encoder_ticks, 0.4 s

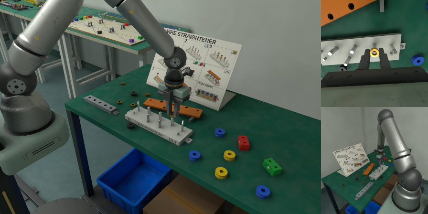R joints 27 36 -18 105 16 41 -54, 425 -331 79, 0 0 -100, 1 -100 0, 21. Torso joints 483. Base. Camera -240 -802 627, 66 53 -54, 63 -78 1
2352,2459,1843,3245,2230,2517,1430,21,483,0,0,2048

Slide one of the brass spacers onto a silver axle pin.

2350,2483,1840,3247,2251,2494,1414,0,483,0,0,2048
